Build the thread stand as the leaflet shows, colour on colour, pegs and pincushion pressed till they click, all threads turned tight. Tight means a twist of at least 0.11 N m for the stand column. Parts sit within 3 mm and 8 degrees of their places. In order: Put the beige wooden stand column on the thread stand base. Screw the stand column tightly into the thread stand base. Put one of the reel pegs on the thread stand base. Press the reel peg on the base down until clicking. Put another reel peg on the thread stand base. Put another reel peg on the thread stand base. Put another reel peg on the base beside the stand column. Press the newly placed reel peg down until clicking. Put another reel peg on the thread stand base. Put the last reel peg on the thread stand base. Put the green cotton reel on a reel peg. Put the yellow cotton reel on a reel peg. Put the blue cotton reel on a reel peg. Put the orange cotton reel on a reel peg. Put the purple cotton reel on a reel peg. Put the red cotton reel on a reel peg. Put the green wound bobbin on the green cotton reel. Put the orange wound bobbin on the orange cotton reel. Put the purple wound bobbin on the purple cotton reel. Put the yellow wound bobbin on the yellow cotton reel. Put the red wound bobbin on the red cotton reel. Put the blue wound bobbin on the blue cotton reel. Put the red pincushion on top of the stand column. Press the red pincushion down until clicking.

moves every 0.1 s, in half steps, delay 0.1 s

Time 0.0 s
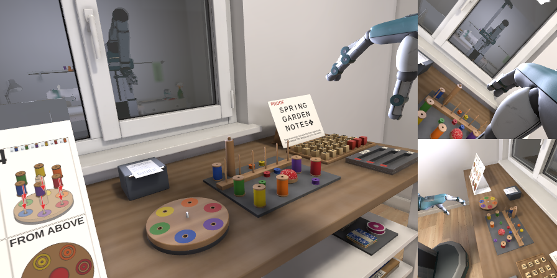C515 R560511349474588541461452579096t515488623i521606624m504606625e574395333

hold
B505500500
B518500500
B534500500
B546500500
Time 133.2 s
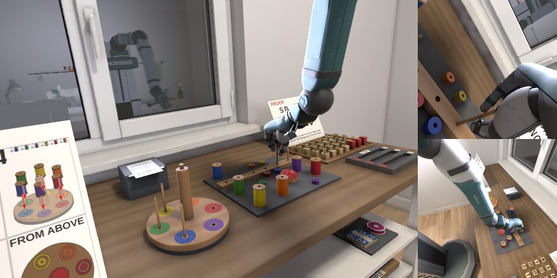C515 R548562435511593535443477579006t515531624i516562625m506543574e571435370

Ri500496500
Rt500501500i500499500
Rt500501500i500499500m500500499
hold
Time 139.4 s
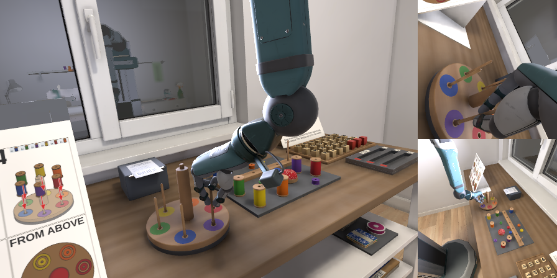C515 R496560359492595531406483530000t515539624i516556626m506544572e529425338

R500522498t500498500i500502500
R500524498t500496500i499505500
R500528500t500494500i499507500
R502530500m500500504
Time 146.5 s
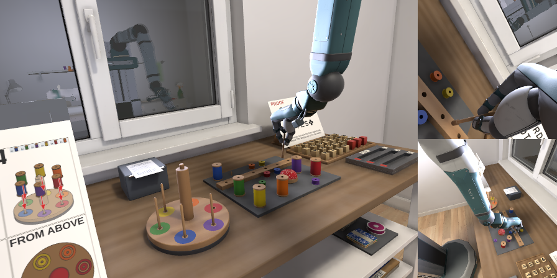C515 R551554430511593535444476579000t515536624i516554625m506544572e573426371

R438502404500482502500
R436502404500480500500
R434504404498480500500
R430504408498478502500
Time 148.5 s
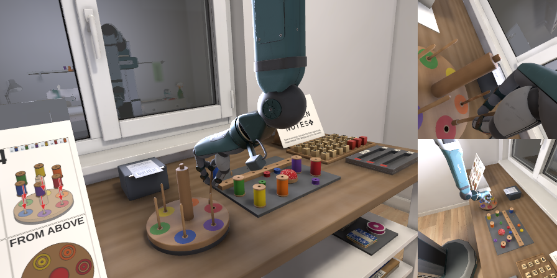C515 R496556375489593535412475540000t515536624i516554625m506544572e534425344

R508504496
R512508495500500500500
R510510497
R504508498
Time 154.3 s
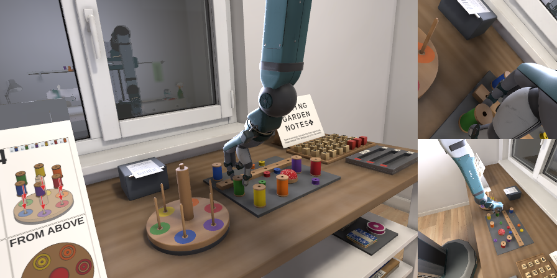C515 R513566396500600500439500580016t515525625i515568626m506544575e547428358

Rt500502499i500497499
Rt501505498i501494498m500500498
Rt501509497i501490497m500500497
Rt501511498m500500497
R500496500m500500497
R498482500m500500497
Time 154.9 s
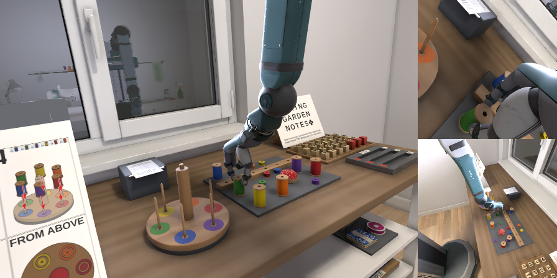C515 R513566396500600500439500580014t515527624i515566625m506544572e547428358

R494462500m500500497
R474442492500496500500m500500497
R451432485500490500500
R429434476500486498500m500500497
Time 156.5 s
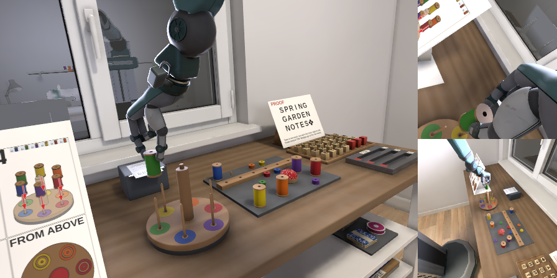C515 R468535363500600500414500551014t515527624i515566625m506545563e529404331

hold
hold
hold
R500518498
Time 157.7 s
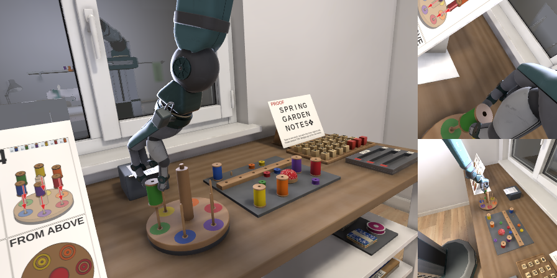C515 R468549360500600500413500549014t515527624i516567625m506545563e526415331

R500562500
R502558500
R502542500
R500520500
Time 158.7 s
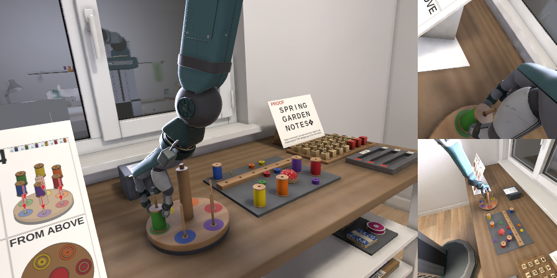C515 R468562360500600500413500549014t515527624i515567626m506545563e525429332

Rt500496500i500504500
Rt500494500i500505499m500499503
Rm500499506
Rt500498500m500498507
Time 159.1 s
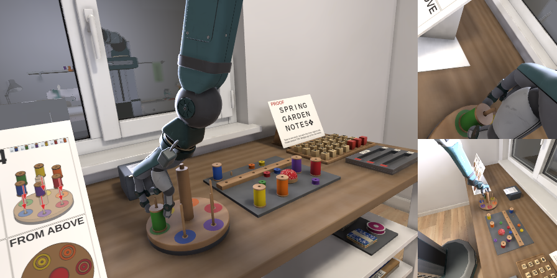C515 R468562360500600500413500549021t515522625i515572625m506544565e525429332

Rm500500506
R500488500m500500505
R502468500
R502442500m500500502
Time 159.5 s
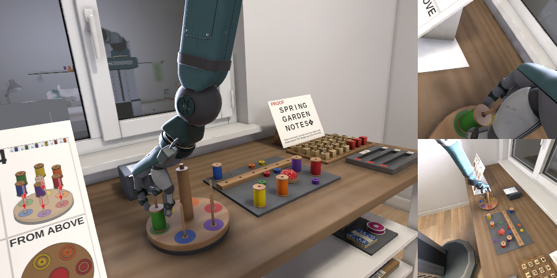C515 R468561360500600500413500549023t515521625i515573625m506543573e525428332

R500414500
R502396500m500500501
R506390502498502498500
R527404512498506498500
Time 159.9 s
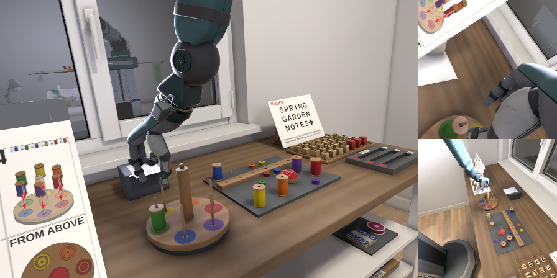C515 R468542360500600500413500549023t515521625i515573625m506543574e527412331

R559430524498510496500
R586460533498514496500
R600484540498518496500
R606498543498520496500
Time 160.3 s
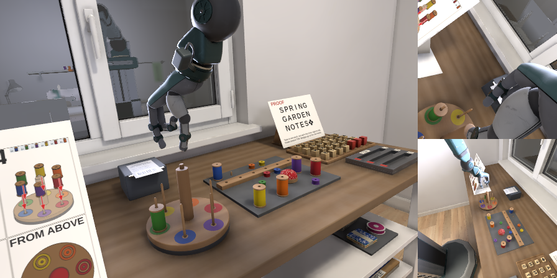C515 R482530365501600499417502556023t515521625i515573625m506543574e534396332

R607502545498522496500
R607500545498522498500
R607500545498522498500
R608508543498522496500
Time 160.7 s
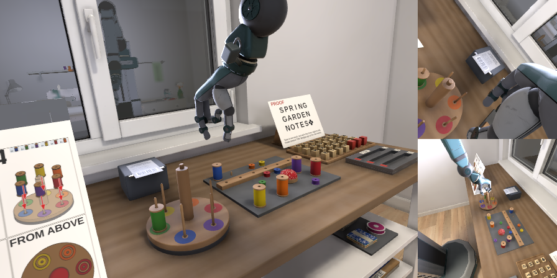C515 R504529373502600497427504568023t515521625i515573625m506543574e543392340

R604522542498524496500
R582550535498520498500
R549582521498512498500
R521602511
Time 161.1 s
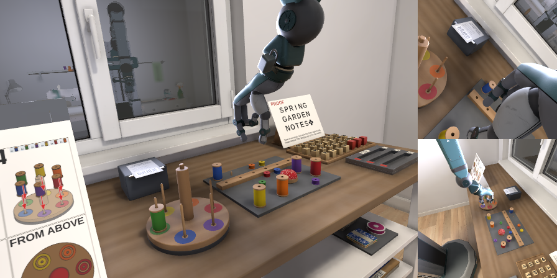C515 R522537380503600495438506578023t515521625i515573625m506543574e550394349

R508606504
R504588502
R504564500
R502538500500500500500
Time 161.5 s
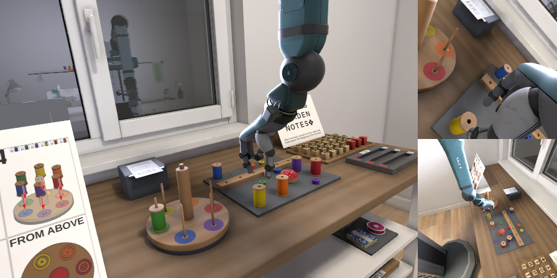C515 R523557381504600495439507579023t515521625i515573625m506543574e548413356

R500516500
hold
hold
R500512500
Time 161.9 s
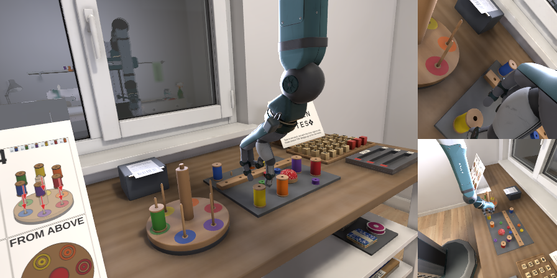C515 R523560381504600494439507579023t515521625i515573625m506543574e548418356

R500526500
R500530500
R500524500
R500514500
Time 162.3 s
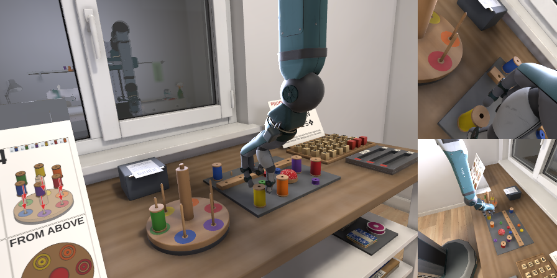C515 R523565381504600494439507579023t515521625i515573625m506543574e547422357

hold
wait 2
Rt501506500i500496500
hold
Rt500505500i500496500
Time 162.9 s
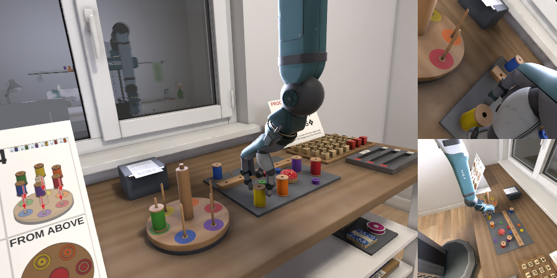C515 R523566381504600494439507579021t515522625i515573625m506543574e547424357

Rt500505500i500496500
Rt500505500i500496500
Rt500501500i500499500
Rt500505499i500495499m500500499
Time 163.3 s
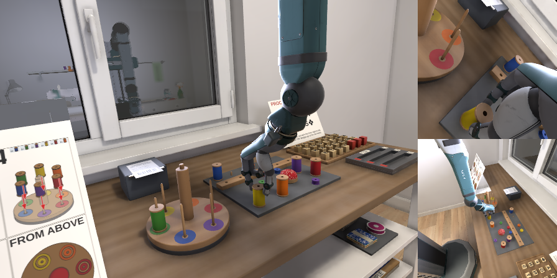C515 R523566381504600495439507579014t515527625i515569626m506543574e547424357

Rt501509497i501491498m500500497
R496492502t501510497i501490498
R488474505500498500500t500511497i501489497m500500497
R465458508500494500500m500500497
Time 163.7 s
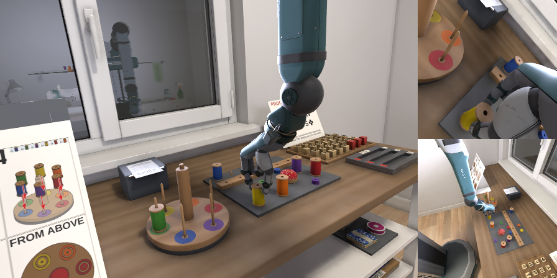C515 R523565382504600495439507579012t515528624i515568625m506543571e547423357

R437450510500490500500m500500497
R417444511500488500500t501510498m500500497
R405444506500486500500
R400444500500484500500m500500497
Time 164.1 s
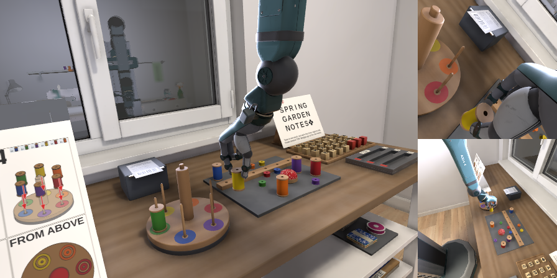C515 R509554384504600495433507574013t515528624i515568625m506543568e544415353

R400446494500484500500
R401446488500484500500t502511497m500500497
R399446484500484500500
R401452478500486500500
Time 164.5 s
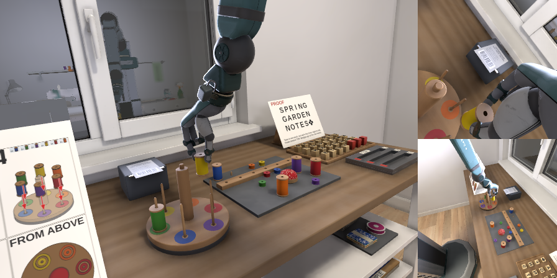C515 R489543382505600496425507566012t515528624i515568625m506544564e538409345

R406458472500486500500t501511497m500501499
R420470471500488500500
R443484475500490500500
R467494482
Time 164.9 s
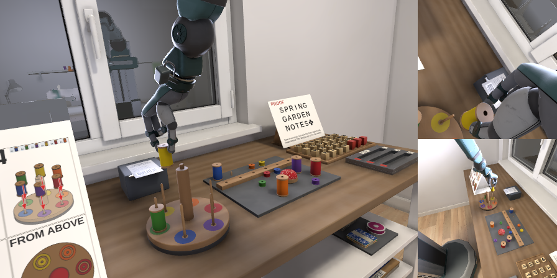C515 R471535377506600496419507558013t515528624i515568625m506544563e533407338

R487498491500498502500
hold
hold
hold
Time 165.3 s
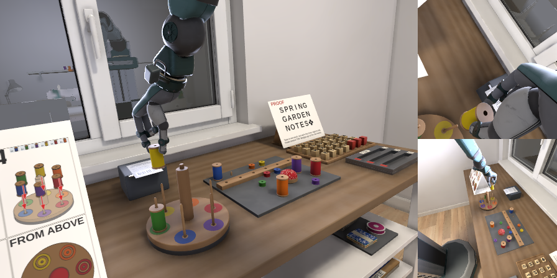C515 R468535376506600496418507557013t515528624i515568625m506544563e532407336

R500518500
R502536500
R502546498
R502544498
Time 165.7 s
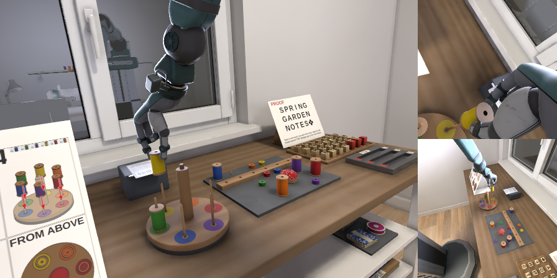C515 R468540376506600496418507557013t515528624i515568625m506544563e531411337

R502536500
R502528500
R500528500
R500536500
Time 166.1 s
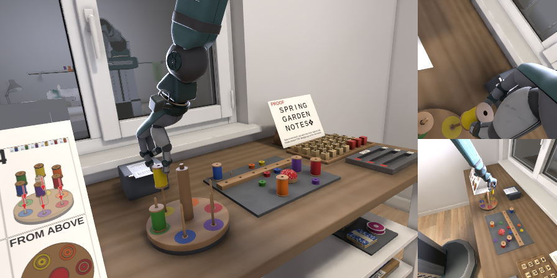C515 R468547376506600496418507557013t515528624i515568625m506544563e530417338

R500552500t500510498m500501499
R502566500
R502560500
R500542500
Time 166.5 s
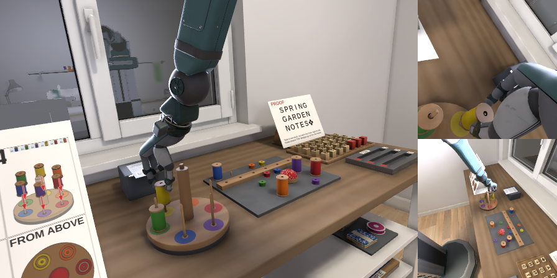C515 R468559376506600496418507557013t515528624i515568625m506545562e529427338

R500520500
hold
R500500500
hold
Rt500508498i501492499
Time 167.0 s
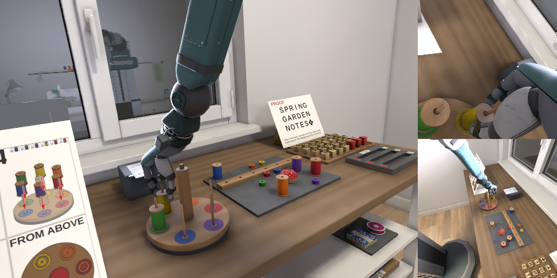C515 R468562376506600496418507557014t515528625i515568625m506545562e529433338

Rt500503500i500497500
Rt500499500i500501500
Rt500497500i500503500
Rt500495500i500505500
hold
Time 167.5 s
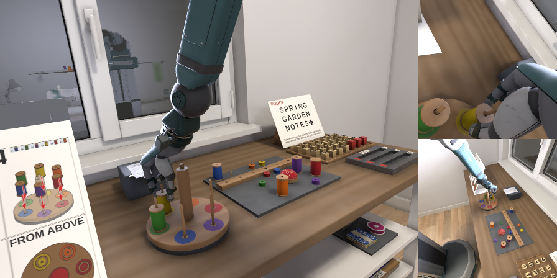C515 R468562375505600496418507557016t514526625i515570625m506545562e529433338

R500498500t500495500i500501500m500499503
Rt501497500m500499506
hold
Rm500500506
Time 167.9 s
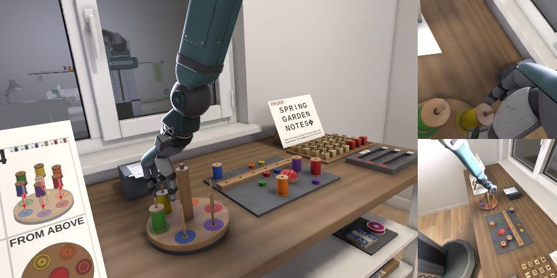C515 R468562375505600496418507557023t514521625i515573625m506544565e529433338

R502496502m500500506
R502482508m500499505
R503468518500502500500
R511470549502508502500
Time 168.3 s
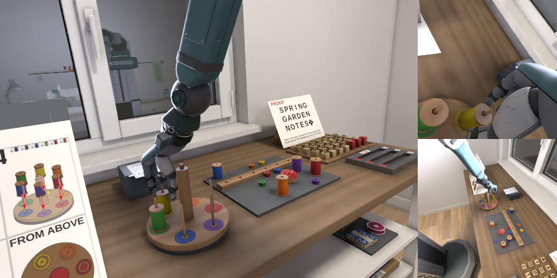C515 R468561376506600496418507557023t515520625i515573625m506544573e529431338

R521478579502514504500m500500501
R530488598502518504500
R538494604502518502500
R546500603502518502500
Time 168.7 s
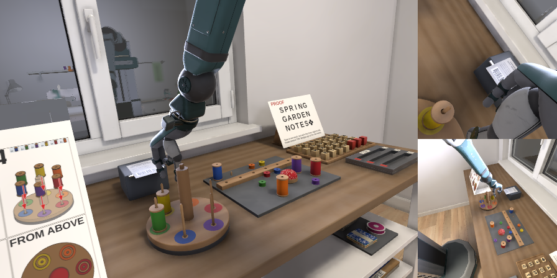C515 R472556390503600497423504564022t515520625i515573625m506543574e533430344

R552502599504518502500
R562504594504518502500
R573506585504518502500
R580508571504518502500
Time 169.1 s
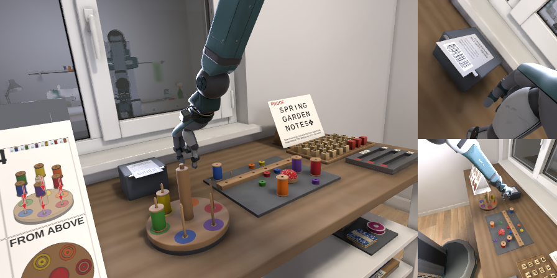C515 R482556411502600498432502574022t515520625i515573625m506543574e541435352

R579512553502516502500
R566516530502512500500
R545516513502506500500
R524510503
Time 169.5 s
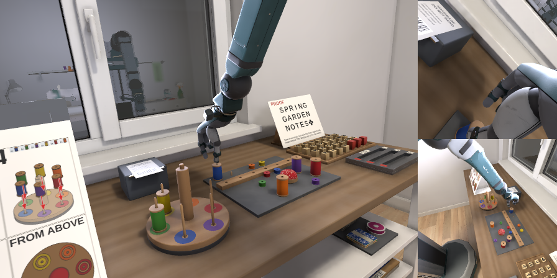C515 R497559422500600500441500581022t515520625i515573625m506543574e549436358

hold
hold
R502500500
R502502500
R500512500
